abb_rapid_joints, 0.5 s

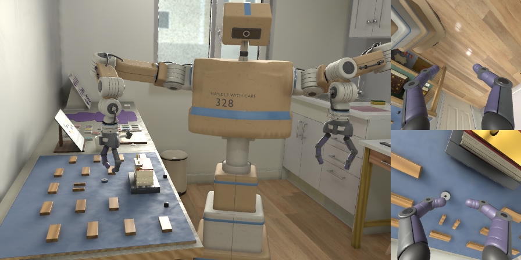R joints 118 68 -131 108 -72 4 84, 326 -458 59, 0 0 -100, 72 69 0, 35, tips 0 -26 130, 0 25 131. L joints 126 46 -121 120 -74 18 40, 343 316 151, 0 0 -100, 51 86 0, 68, tips 0 43 146, 0 -42 147. Torso joints 491. Base. Camera 1571 -21 518, -97 -10 -22, -11 99 3
T_ROB_R: MoveAbsJ [117.8,67.7,-130.7,108.0,-71.9,4.4,83.6], vmax, fine, tool0;
T_ROB_R: g_MoveTo 34.7;
T_ROB_R: Set_thumb [0.0,-25.9,129.9];
T_ROB_R: Set_index [0.0,25.4,130.9];
T_ROB_L: MoveAbsJ [126.2,46.3,-121.1,120.4,-74.1,17.5,39.8], vmax, fine, tool0;
T_ROB_L: g_MoveTo 67.9;
T_ROB_L: Set_thumb [0.0,42.6,145.8];
T_ROB_L: Set_index [0.0,-41.9,146.7];
Set_torso [490.7];
Set_base [0.0,0.0,0.0];

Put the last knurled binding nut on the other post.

T_ROB_R: MoveAbsJ [116.8,71.6,-132.6,104.2,-70.4,3.2,67.4], vmax, fine, tool0;
T_ROB_R: g_MoveTo 34.8;
T_ROB_R: Set_index [0.0,25.0,130.8];
T_ROB_L: MoveAbsJ [126.2,46.2,-121.1,120.3,-74.1,17.5,39.8], vmax, fine, tool0;
T_ROB_L: g_MoveTo 68.1;
T_ROB_L: Set_thumb [0.0,42.4,145.8];
T_ROB_L: Set_index [0.0,-42.7,146.7];
Set_base [-0.1,-0.1,0.0];
